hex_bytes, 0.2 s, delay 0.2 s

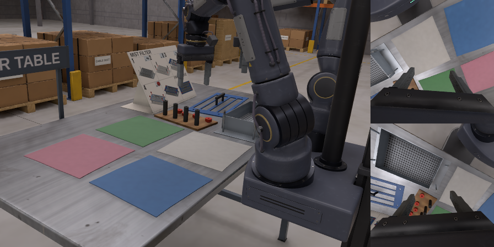R 233 226 1330, 1 100 0, -6 0 -100, 85. L 40 246 1122, 0 100 0, -90 0 -45, 85. Base. Camera 491, 2 33 94, 100 -5 0

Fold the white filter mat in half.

75F8B89238017F264747E8648078FD7FF8039A247E800800800
